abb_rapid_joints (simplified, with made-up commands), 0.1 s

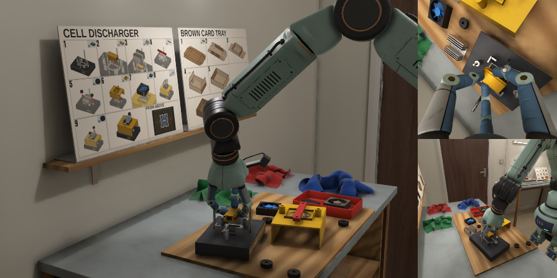R joints -13 35 90 -33 52 -69, 540 33 94, 9 -38 -92, -22 89 -39, 21, tips 0 -14 143, 20 7 146, -19 6 146. Torso joints 262. Base. Camera -24 1043 495, 52 -83 -20, -85 -53 -1
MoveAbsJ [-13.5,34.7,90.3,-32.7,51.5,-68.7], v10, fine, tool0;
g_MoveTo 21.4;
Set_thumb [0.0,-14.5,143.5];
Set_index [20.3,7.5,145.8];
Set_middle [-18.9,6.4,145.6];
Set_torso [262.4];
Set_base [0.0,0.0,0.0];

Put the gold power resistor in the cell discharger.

MoveAbsJ [-13.6,34.9,90.3,-32.8,51.3,-68.4], v10, fine, tool0;
g_MoveTo 6.5;
Set_thumb [0.0,-14.0,143.3];
Set_index [9.1,5.0,141.6];
Set_middle [-8.0,4.2,141.5];
